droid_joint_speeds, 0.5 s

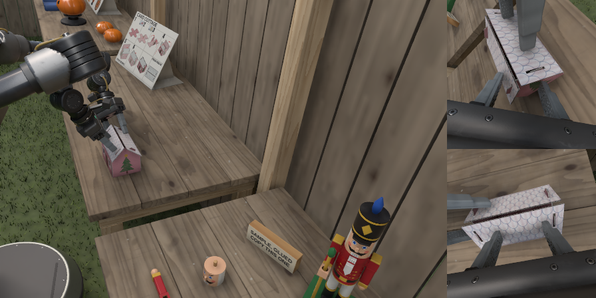R joints 113 -11 -112 121 -70 -23 26, 450 39 112, 51 14 -85, 26 -97 0, 68. L joints 61 49 -65 126 -56 -14 -154, 476 124 86, 27 -66 -70, -70 36 -61, 61. Torso joints 670. Base. Camera 513 -1007 819, 25 78 -57, 97 -24 10

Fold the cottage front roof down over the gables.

[-0.04, -0.01, -0.04, -0.03, 0.01, -0.07, -0.02, 0.38, 0.00, 0.00, 0.00, 0.00, 0.00, 0.00, 0.00, 0.45, 0.000, 0.000, 0.000, 0.000]
